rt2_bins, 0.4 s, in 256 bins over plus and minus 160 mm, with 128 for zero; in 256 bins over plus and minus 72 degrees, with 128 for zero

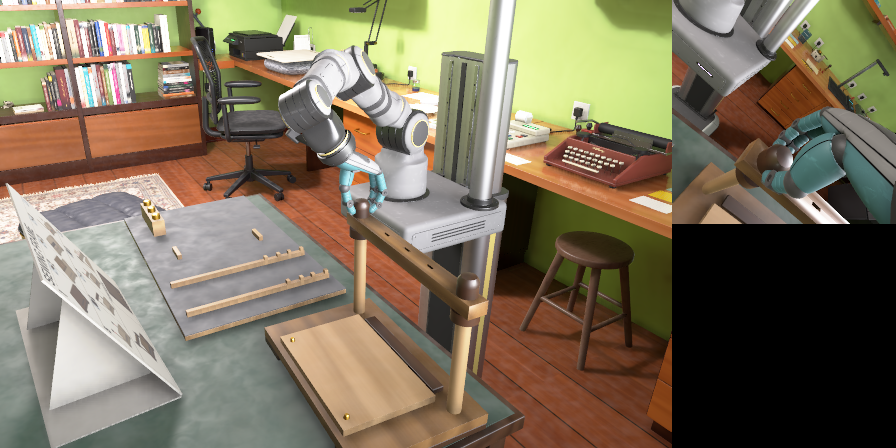R 361 303 245, 0 0 -100, -100 7 0, 23, tips 13 22 104, 20 58 105, 6 57 105. Base. Camera 830 1055 620, -44 -79 -42, -87 49 0

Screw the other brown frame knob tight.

0 128 128 128 128 128 60 234 129 132 127 128 126 128 128 127 128 128 128 128
